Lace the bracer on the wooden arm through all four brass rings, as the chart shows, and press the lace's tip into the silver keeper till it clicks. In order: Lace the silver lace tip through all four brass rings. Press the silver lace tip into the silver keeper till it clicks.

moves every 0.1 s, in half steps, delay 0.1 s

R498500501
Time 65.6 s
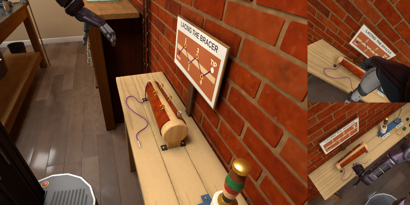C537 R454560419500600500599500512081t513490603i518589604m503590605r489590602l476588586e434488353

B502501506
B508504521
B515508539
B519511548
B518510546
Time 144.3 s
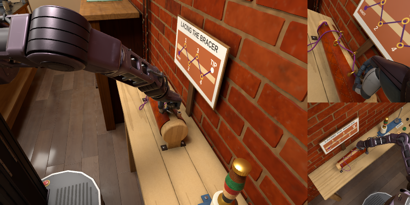C537 R515611385500600499575500566000t515530590i517543591m506537557r492533552l483534546e463527328

R493484479505526502500m500500498r500501498l500500498e488520455
R490482469506530504500e482520445
R486480460509534505500e476520438
R481480454511536506500e475516439
R473480446513538505500i501495497m500501499r500501499l500501499
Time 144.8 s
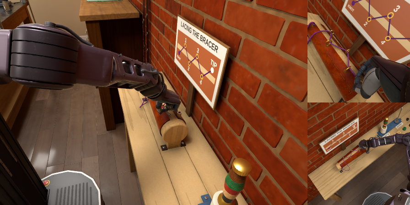C537 R513608379498600504587500550000t515530590i516543591m506537554r492534549l482533544e460531318

R465484437513536505500
R458484427516534506500
R455482415520534504500
R454480407521532504500t501505498i500495497r500501499l500501500
R455478400521532502500t501506497i500494496
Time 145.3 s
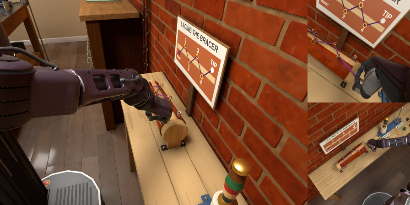C537 R505603363497598518598499522000t515530590i517543591m506538553r492535548l482534543e449534299

R456476397521532502500t501507497i500493496
R458474398520530500500t501508496i501492495m500500499
R460474397520528500500t501509496i501491495
R460474397520528500500i501491494
R463476403518526501500t502510495i502490493
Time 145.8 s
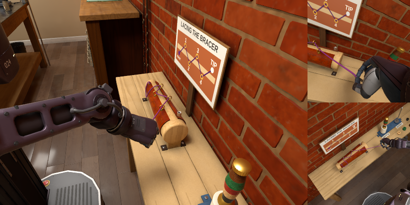C537 R496597339503594535600498496000t515531590i516543591m506538553r492536547l482535543e425539279

R466478410516524502500
R473482425513520501500t502508496i502492494e419526482
R480486441511516500500t501505498i501494496l500500499e435524488
R486490458509510500500t501504499i501495497e455518494
R489492472506506499500m500500501e468514497
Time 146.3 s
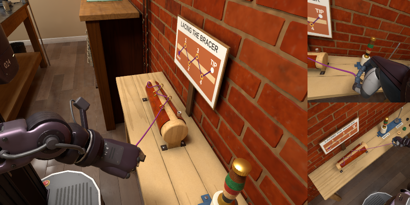C537 R489592319511588546597500477000t515531590i516543592m506538552r492536547l482535543e403545272

R494496487l501500501e484504498
R498498496500502500500e496502500
hold
hold
hold
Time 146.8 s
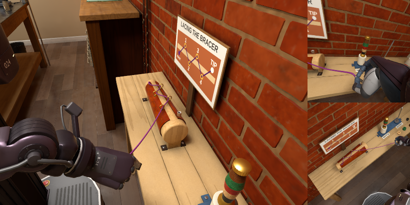C537 R487591315512587548597501474000t515530591i516543592m506538553r492536547l482535543e398546271

hold
hold
R502500504
hold
hold
hold
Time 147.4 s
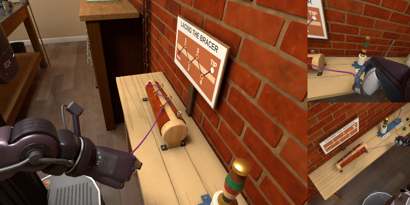C537 R488591315512587548597501474000t515530591i516543592m506538553r492536547l482535543e399546271

hold
R516496526506494504500
R534492551514488507500
R553488575522482510500
R561488587526480510500
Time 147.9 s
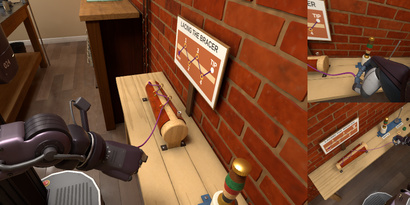C537 R491590321507584553598505479000t515530591i516543592m506538553r492536547l482535543e404544272

R565488596530478508500
R566488597533478509500t500506497i501494496
R563490596534478507500t500507497i501493496
R561492595536478506500t501508496i502492495
R557496593537480503500t501509495i502491494m500500499l500500499
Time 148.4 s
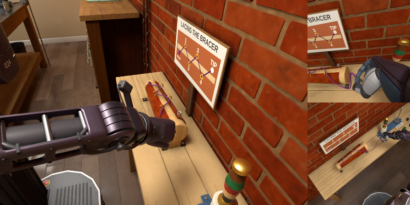C537 R506587343490568572599515500000t515530590i518542592m506538553r492536547l482535543e428538281

R555498592538482502500t502510495
R548504586538486501500i502490493
R542506582539488498500e553576559
R535512577540490495500e534590557
R527518569541494494500e526598558
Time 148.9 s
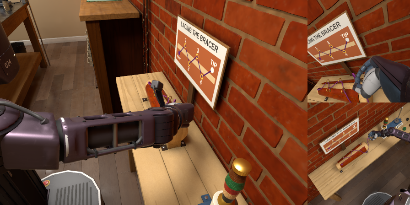C537 R519587364477544587597514518000t514531590i516542592m506538552r492536547l482535542e445547295

R524524564541496494500e519598566
R522528558540496495500e515596577
R519534551536498497500e513588582
R513538543531498497500e509574584
R506538528526500499500t502509496i502492495e507556574
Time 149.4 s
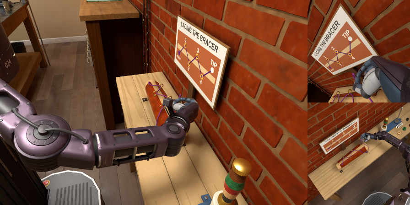C537 R525593379474515595597503525000t514531590i516542592m506538552r492536547l482535542e450570312

R501534517518500501500t501505498i501495497r499500499e507540560
R499520507509500500500t501504498
Rm500500501l500500501
Rr500500501
Rt501505498
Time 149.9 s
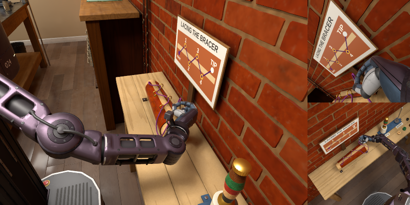C537 R525599381474505596596500526000t515530590i516543592m506538553r491536547l482535543e451578324

hold
hold
hold
hold
hold
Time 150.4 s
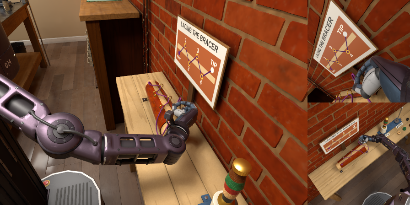C537 R525599381474505596596500526000t515530591i516543592m506538553r491536548l482535543e452578324

R496496502
hold
R496498500
hold
hold
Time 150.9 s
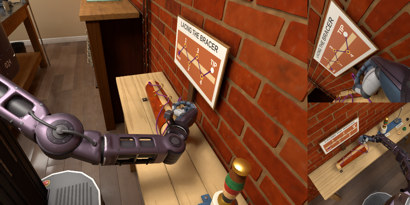C537 R525598381474505596596500526000t515530591i516543592m506538553r491536548l482535543e451578324

R496502502
R496506502
R497510503
R497512503
R497512503e498512516
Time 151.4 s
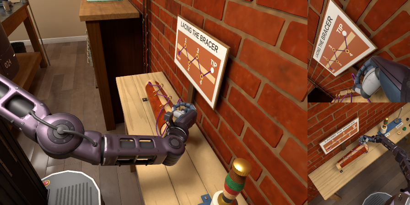C537 R525600381474505596596501526000t515530591i516543592m506538553r491536548l482535543e451579324

R496510502e498512516
R496510502
R496506502
R496504502500500500500
Rt501506497i502494495
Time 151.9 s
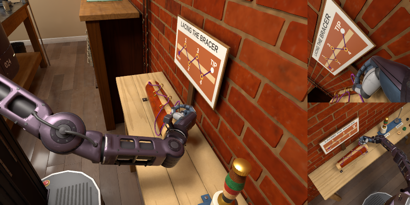C537 R525602382474505596596500526000t515530591i516543592m506538553r491536548l482535543e451580328

R498502501t501507497i502493495r500500499
Rt501508496i501492494
Rt500507497i499493495m500500499l500500499
Rt501508496i502492494
Rt501510495i502490493
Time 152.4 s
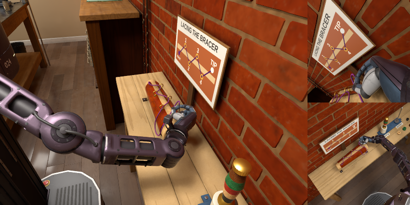C537 R525602382474505596597500526000t515530591i516543592m506538553r491536547l481535543e451580328

R497502499495500498500t501511495
R499502498489500496500
R500502496485500496500
R500502496483500497500e495500485
R500502496486502498500
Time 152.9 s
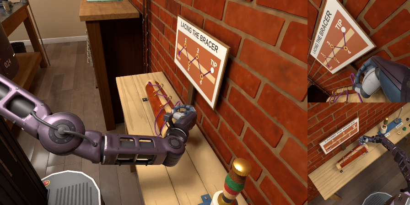C537 R525603381474512596596500526000t515530591i516543592m506538552r491536547l481535542e451580327

R500504496493502499500
hold
hold
hold
R500506500t501512493i503487490
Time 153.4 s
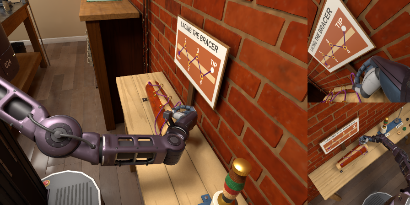C537 R525603381475516595597500526000t516530591i516543592m506538552r491536547l481535542e451580325

R498510501t502518488i504482484m500500501l501500501
R497514499t502520487i504481483
R497518499i505481483
R499520498
R499522498m500500499
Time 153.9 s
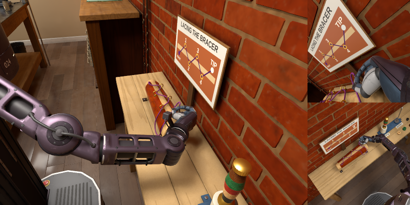C537 R525604381475515595597500526000t516531591i516543592m506538553r491536547l482535543e451580326

hold
Rt501520486i504481484
hold
hold
hold
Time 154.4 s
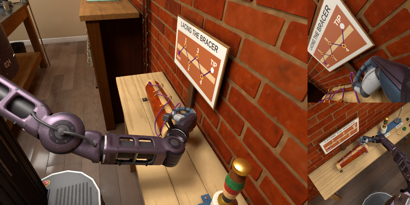C537 R526605381475516595597500526000t518531591i516543592m506538552r491536547l482535543e451580328

hold
hold
R498504496
R499500498
R497496499
R497492499
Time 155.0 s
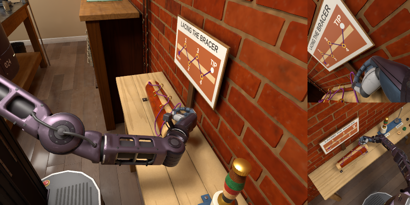C537 R526605381474516595597500526000t518531591i516543593m506538552r492536547l482535543e451580327

hold
hold
R497494499
hold
hold
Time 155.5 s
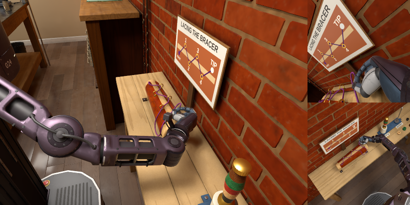C537 R526605381475516595597500526000t517531591i516543593m506538552r492536547l482535543e451581326

R496498502
hold
hold
hold
hold
hold
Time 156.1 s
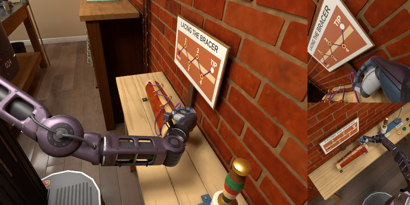C537 R526605381475516595597500526000t517531591i516543593m506538552r491536547l482535543e451581326

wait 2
Rt501515491i503486489
R497496499t500505498i501495497
Rt500499500i500501500
R499496498t500496500i500503500
Rt500494500i499507500
Rt498483500i497519499m500499504r500498502l500498502
Rt498488500i498516499m500499505r500498506l500499502
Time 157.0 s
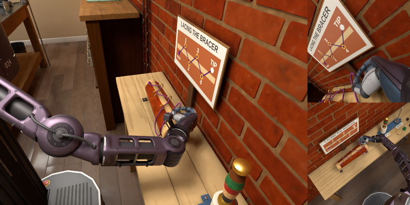C537 R526604380475516595597500526001t516528591i516546593m506538552r491536547l482535543e451580326

R496498502t498493500i499510499r500500504l500498505
Rt499500499m500500505r500500503
Rm499500505r500500502l500500503
Rr500500502l500500501
Rm500500503r500500502l500500501
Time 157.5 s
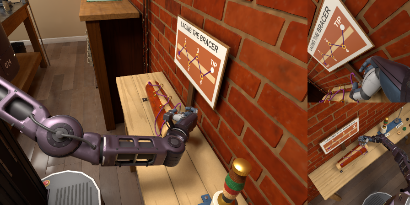C537 R526604380475516595597500526019t514518591i514561592m506537560r492534552l482533548e451581326

R497494499r500500502
R497480493497500499500m500500501l501500501e493502485
R493462484495500498500l501500501
R481442471488500497500
R466428463478498495500
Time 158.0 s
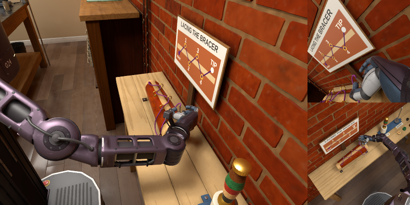C537 R525601379475517595597500525019t514518591i514561592m505537562r492534555l482533549e449581323

R453430460473498493500
R450436461470500492500
R456452470475500494500
R467468480482498495500
R482484490
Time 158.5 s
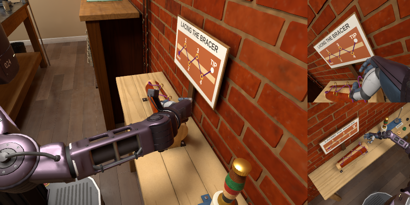C537 R516587370477538590597501525018t514518591i514561592m505537562r492534555l482533550e442571300

hold
R499498503500500500500
hold
hold
hold
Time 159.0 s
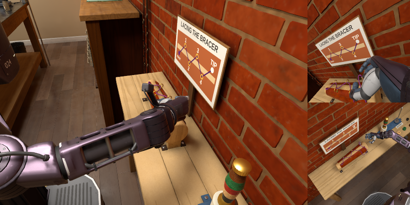C537 R514585368476541588597500526018t514518591i514561592m505537562r492534555l482533550e440568298

hold
hold
hold
hold
hold
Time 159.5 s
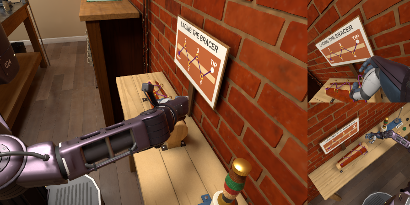C537 R514585368476541588597500526018t514518591i514561592m505537562r492534555l482533550e440568298

hold
hold
hold
hold
hold
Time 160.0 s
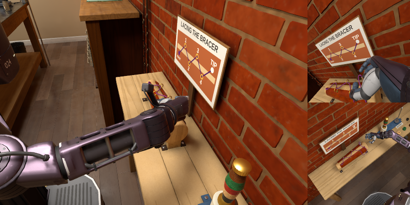C537 R514585368476541588597500526018t514518591i514561592m505537562r492534555l482533550e440568298

done
